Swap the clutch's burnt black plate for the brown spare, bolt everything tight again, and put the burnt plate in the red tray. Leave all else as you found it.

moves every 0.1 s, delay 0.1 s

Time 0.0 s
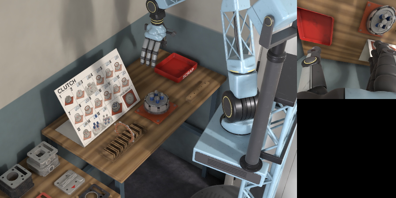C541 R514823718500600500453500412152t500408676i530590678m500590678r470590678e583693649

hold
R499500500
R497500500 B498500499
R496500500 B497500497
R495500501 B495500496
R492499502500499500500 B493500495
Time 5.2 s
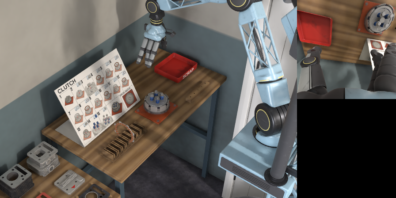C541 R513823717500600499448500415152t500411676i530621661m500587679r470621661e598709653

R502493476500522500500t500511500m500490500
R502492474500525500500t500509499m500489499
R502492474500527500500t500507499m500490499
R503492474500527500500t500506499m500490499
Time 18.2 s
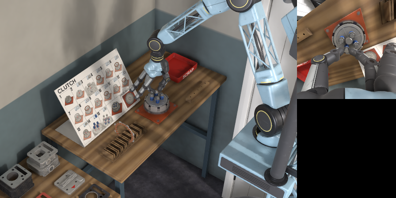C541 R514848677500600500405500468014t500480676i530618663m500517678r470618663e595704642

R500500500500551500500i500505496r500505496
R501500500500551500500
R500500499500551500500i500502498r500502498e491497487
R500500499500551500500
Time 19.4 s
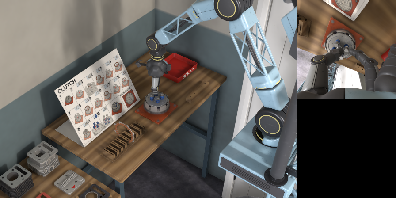C541 R514847677500600500528500596015t500479676i530625657m500517678r470625657e581701623

R500500500500549500500
R500500500500549500500
R500500500500550500500
R500500500500551499500e490502488
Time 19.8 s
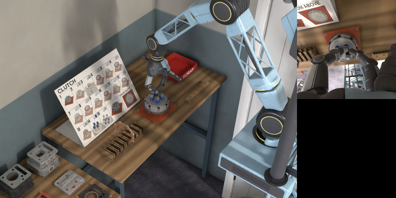C541 R514847677500600500583500556014t500480676i530625657m500517678r470625657e577701618

R500501500500551499500
R500503500500548500500
R500504500500531500500
R500505500500512500500
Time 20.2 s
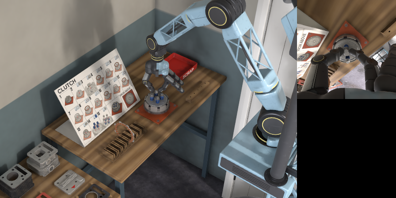C541 R514848677500600500599500490014t500480676i530625657m500517678r470625657e573702613

hold
hold
R500500499
hold
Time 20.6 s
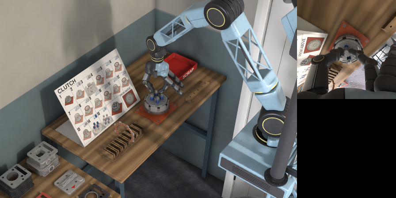C541 R514849677500600500599500486014t500480676i530625657m500517678r470625657e571703612

hold
Rt500503500m500497500
R500499500t500505500m500496500
hold
Rt500501500m500499500
Rt500503498i500497502m500494497r500497502
R500500500500497500500t500504498i500494505m500493497r500494505
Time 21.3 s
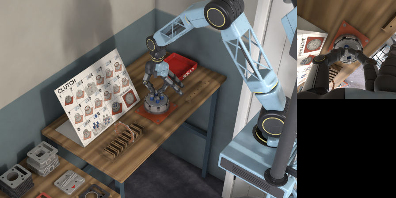C541 R514849677500600500599500486010t500482676i530625657m500516678r470625657e571703612

R500500500500480500500t500506498i500493506m500492497r500493506
R500500500500461500500t500506498i500493506m500492498r500493506
R500500500500451500500t500506498i500492506r500492506
R500500500500449500500t500507498i500492506m500490497r500492506
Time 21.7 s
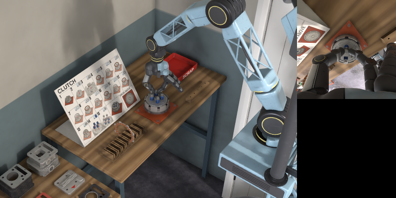C541 R514849677500600500598500522008t500483676i530617663m500514678r470617663e573702614

R500500500500449500500t500507497i500493505r500492505
R500500500500449500500t500508497i500493505m500489496r500492505
R500500500500449501500i500494504m500488495r500493504
R501500499500448501500t500508497i500495503m500487495r500492505
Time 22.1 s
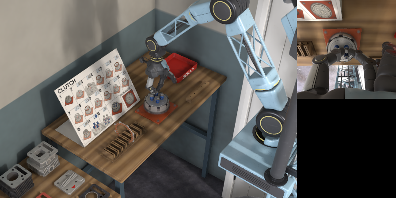C541 R514849677501600500559500581007t500484675i530608670m500514678r470608670e577702620

R501500500500448500500t500508497i500496502m500486494r500492504
R500500500500449500500t500509496i500496502r500493504
R500500500500449500500i500495502r500495503e513501518
R501500500500449500500i500495503r500495502
